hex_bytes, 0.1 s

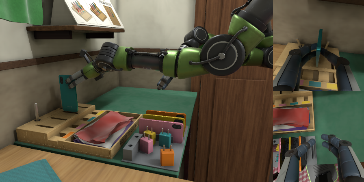R 101 193 844, -51 84 17, 32 0 95, 16, tips 0 -17 146, 12 15 147, -12 16 147. L -257 175 814, -84 50 23, 27 1 96, 2, tips 0 10 145, 12 -9 146, -12 -9 146. Base. Camera 350, 0 25 97, 100 1 0

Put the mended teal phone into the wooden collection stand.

800800800800800800E008008008008008008008008008007EC802807800800800FFF800800800800800800800800800800800800
